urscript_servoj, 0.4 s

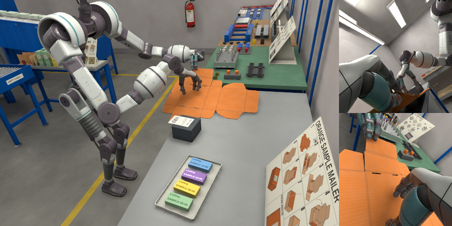R joints 54 15 -43 106 35 -80 2, 656 102 879, 1 1 -100, 64 77 1, 64, tips 22 19 153, 30 98 155, 6 109 155. L joints 33 47 -8 76 144 -85 -96, 617 372 914, 17 -84 -52, -6 51 -86, 0, tips 22 -47 152, 31 -65 154, 7 -65 154. Torso joints 491. Base. Camera 1089 -1250 1565, -34 79 -51, 93 34 -10
servoj([0.9489, 0.2547, -0.7454, 1.8503, 0.6036, -1.3997, 0.0332]) # right
rq_move(118) # right
set_thumb([0.022, 0.019, 0.153]) # right
set_index([0.030, 0.098, 0.155]) # right
set_middle([0.006, 0.109, 0.155]) # right
servoj([0.5832, 0.8206, -0.1440, 1.3264, 2.5116, -1.4888, -1.6755]) # left
rq_move(255) # left
set_thumb([0.022, -0.047, 0.152]) # left
set_index([0.031, -0.065, 0.154]) # left
set_middle([0.007, -0.065, 0.154]) # left
set_torso([0.491])
set_base([0.000, 0.000, 0.0000])

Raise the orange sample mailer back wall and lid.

servoj([0.9404, 0.2552, -0.7470, 1.8420, 0.5995, -1.3851, 0.0287]) # right
rq_move(108) # right
set_thumb([0.021, 0.013, 0.153]) # right
set_index([0.029, 0.102, 0.155]) # right
set_middle([0.006, 0.103, 0.155]) # right
servoj([0.5829, 0.8203, -0.1441, 1.3261, 2.5108, -1.4883, -1.6757]) # left
set_thumb([0.024, -0.069, 0.144]) # left
set_index([0.030, -0.053, 0.149]) # left
set_middle([0.007, -0.054, 0.148]) # left
